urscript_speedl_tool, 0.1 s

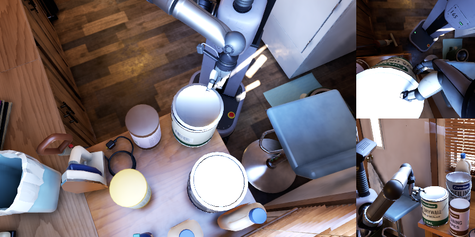R 115 835 416, -40 61 -69, 30 79 53, 58, tips 13 2 104, 20 72 105, 6 73 105, -8 34 56. Camera 1006, 1 93 36, 100 -1 0

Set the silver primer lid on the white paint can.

speedl(in_tool([0.002, -0.034, -0.022, 0.00, 0.00, 0.00]), a=5)
rq_move(117)
set_thumb([0.000, 0.000, 0.000])
set_index([0.000, 0.000, 0.000])
set_middle([0.000, 0.000, 0.000])
set_ring([0.000, 0.000, 0.000])
